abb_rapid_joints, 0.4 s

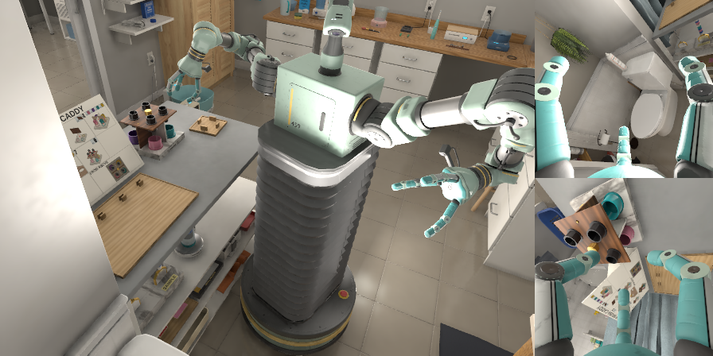R joints 102 131 -74 141 -130 111 91, 173 -546 247, 39 -25 -89, 49 87 -2, 70, tips 0 -43 146, 37 21 146, -37 21 147. L joints 152 43 82 138 3 135 5, 197 397 320, 85 -48 -21, -53 -80 -29, 142, tips 0 82 147, 71 -41 147, -71 -41 147. Torso joints 388. Base. Camera 939 545 897, -60 -50 -63, -66 75 5
T_ROB_R: MoveAbsJ [102.1,131.2,-73.6,140.8,-129.6,111.3,90.7], vmax, fine, tool0;
T_ROB_R: g_MoveTo 69.6;
T_ROB_R: Set_thumb [0.0,-43.0,146.4];
T_ROB_R: Set_index [37.0,21.3,146.5];
T_ROB_R: Set_middle [-37.1,21.2,146.6];
T_ROB_L: MoveAbsJ [152.1,43.2,82.0,138.0,3.1,134.8,4.8], vmax, fine, tool0;
T_ROB_L: g_MoveTo 142.1;
T_ROB_L: Set_thumb [0.0,82.0,146.6];
T_ROB_L: Set_index [71.1,-41.1,146.5];
T_ROB_L: Set_middle [-71.1,-41.0,146.5];
Set_torso [388.0];
Set_base [0.0,0.0,0.0];

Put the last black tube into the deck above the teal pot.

T_ROB_R: MoveAbsJ [102.1,131.3,-71.6,142.2,-128.6,113.2,91.0], vmax, fine, tool0;
T_ROB_R: g_MoveTo 69.9;
T_ROB_R: Set_thumb [0.0,-43.1,146.3];
T_ROB_R: Set_index [37.2,21.3,146.4];
T_ROB_R: Set_middle [-37.4,21.2,146.5];
